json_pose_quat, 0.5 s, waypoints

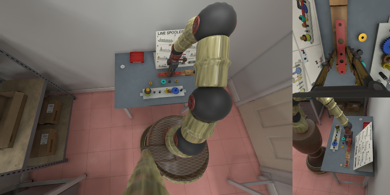R 585 -38 35, 0 0 -100, -100 -5 0, 40. Camera 35 189 895, 36 -2 -93, -4 -100 0
{"arm": {"position": [0.585, -0.038, 0.035], "rotation": [0.002, -0.726, 0.688, 0.001], "gripper": 0.040}}

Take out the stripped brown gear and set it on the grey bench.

{"arm": {"position": [0.579, -0.038, 0.099], "rotation": [0.001, -0.726, 0.688, 0.001], "gripper": 0.030}}
